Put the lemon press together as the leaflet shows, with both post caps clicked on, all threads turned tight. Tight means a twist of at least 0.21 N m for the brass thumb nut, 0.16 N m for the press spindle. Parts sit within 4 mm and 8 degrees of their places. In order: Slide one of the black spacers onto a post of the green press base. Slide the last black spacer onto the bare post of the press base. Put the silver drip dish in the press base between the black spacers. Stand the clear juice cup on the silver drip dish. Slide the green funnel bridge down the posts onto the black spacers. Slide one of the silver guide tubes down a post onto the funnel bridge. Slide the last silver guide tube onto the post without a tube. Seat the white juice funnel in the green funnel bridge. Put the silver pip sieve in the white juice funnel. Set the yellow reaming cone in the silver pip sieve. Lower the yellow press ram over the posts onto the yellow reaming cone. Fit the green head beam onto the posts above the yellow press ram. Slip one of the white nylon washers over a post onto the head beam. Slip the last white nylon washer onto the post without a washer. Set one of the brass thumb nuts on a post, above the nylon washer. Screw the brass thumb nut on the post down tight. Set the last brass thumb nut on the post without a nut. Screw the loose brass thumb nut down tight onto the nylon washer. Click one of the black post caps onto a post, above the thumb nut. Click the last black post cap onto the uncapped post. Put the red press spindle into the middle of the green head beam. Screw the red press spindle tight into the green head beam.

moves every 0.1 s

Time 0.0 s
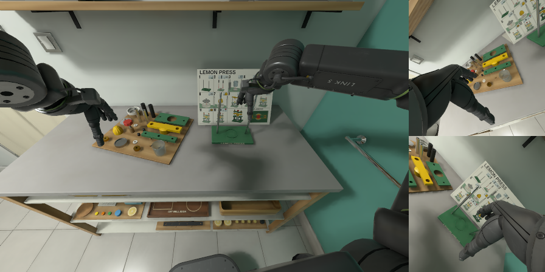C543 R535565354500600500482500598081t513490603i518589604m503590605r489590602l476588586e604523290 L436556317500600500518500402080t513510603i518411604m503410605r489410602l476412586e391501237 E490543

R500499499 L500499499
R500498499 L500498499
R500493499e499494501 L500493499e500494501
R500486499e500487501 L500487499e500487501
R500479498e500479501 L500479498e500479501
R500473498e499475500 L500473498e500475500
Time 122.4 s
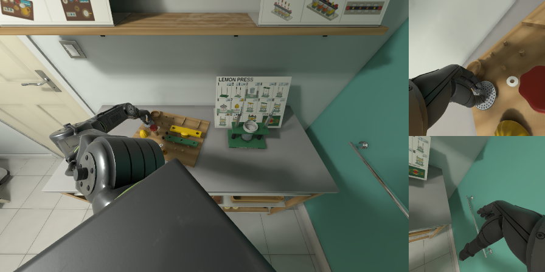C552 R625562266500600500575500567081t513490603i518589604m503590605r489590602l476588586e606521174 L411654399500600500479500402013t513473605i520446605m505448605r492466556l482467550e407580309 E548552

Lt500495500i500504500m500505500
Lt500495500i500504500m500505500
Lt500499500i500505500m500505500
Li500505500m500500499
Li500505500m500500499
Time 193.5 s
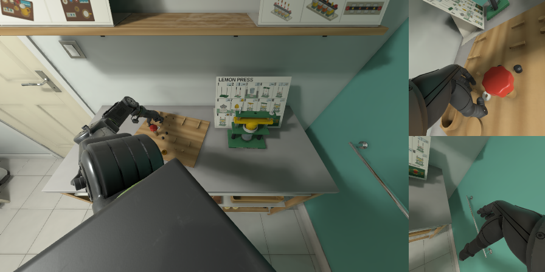C552 R625562266500600500575500567081t513490603i518589604m503590605r489590602l476588586e606520174 L427653393500600499411500454019t513483590i514439591m505464562r492466555l483467550e415586315 E548552

hold
hold
hold
L501498499
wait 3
L500504498
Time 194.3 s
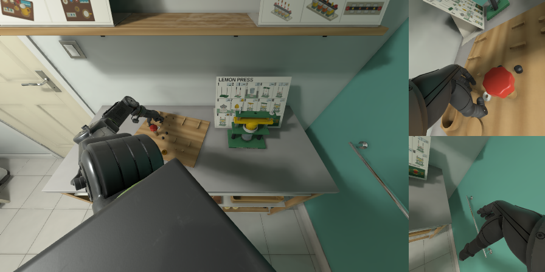C552 R625562266500600500575500567081t513490603i518589604m503590605r489590602l476588586e606520174 L427653393500600499411500454019t513483590i514439591m505464562r492466555l483467550e415586315 E548552

L500509498
L500513498
L500514498
L500513498
L500511499
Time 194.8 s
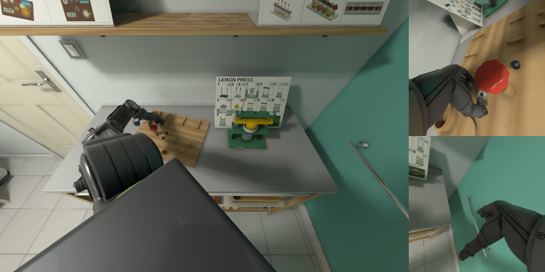C552 R625562266500600500575500567081t513490603i518589604m503590605r489590602l476588586e606520174 L427658392501600499411500454019t513483590i514439591m505464562r492466555l483467550e418590316 E548552

L500509499
L500507499
L500504498
L500502499
L500501499
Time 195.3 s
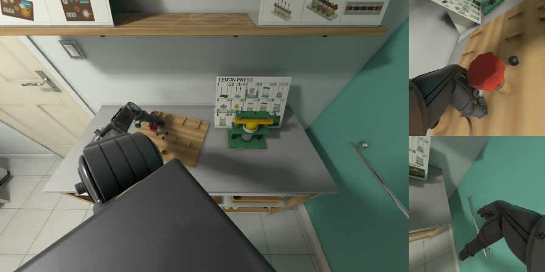C552 R625562266500600500575500567081t513490603i518589604m503590605r489590602l476588586e606520174 L427661392500600499411500454019t513483590i514439591m505464562r492466555l483467550e421592317 E548552

hold
hold
hold
Lt501495500i501505500
hold
Li501505500
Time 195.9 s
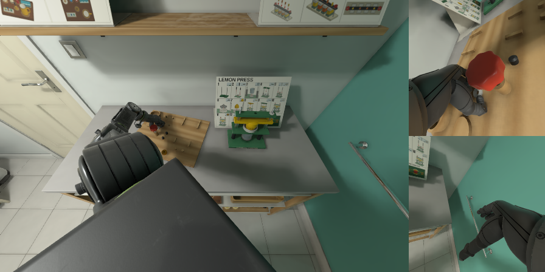C552 R625562266500600500575500567081t513490603i518589604m503590605r489590602l476588586e606520174 L427662393500600499411500454013t514479590i515443591m505464562r492466555l483467550e421592318 E548552

Li500505500
Lt500499500i500505500
Lt500498500i500505500
Lt500497500i500505500
Lt500500499i500501500
